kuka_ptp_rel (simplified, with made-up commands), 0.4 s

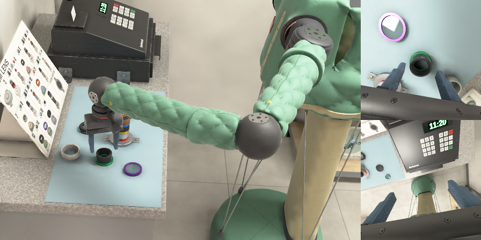R joints 125 38 -93 107 -58 99 -109, 637 -88 471, 0 0 -100, 0 -100 0, 110. L joints 101 72 -109 108 91 -81 145, 704 493 58, 0 0 -100, 94 34 0, 64. Torso joints 728. Camera 501 1866 1214, -2 -80 -60, -100 -4 8

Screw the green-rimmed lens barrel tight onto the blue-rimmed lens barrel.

L: PTP_REL {A1 -0.23, A2 -0.03, A3 -0.03, A4 -0.02, A5 -0.15, A6 0.21, A7 0.53}
